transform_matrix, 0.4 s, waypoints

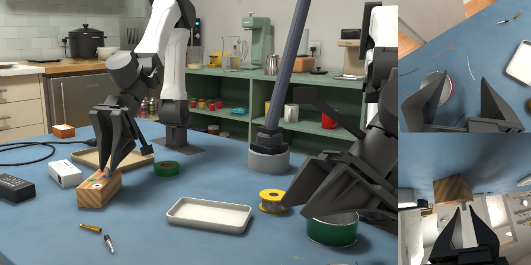R 374 -106 840, 70 44 -56, -53 85 0, 21. L 309 313 885, 66 -18 -73, -51 -81 -27, 75. Camera 713 602 1108, -61 -75 -25, -77 63 -1
right matrix: -0.478 -0.528 0.702 0.374 -0.293 0.849 0.439 -0.106 -0.828 0.004 -0.561 0.840; gripper: 0.021
left matrix: 0.548 -0.515 0.660 0.309 -0.553 -0.814 -0.176 0.313 0.628 -0.268 -0.731 0.885; gripper: 0.075

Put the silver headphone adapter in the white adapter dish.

right matrix: -0.479 -0.528 0.701 0.375 -0.294 0.849 0.439 -0.105 -0.827 0.004 -0.562 0.836; gripper: 0.019
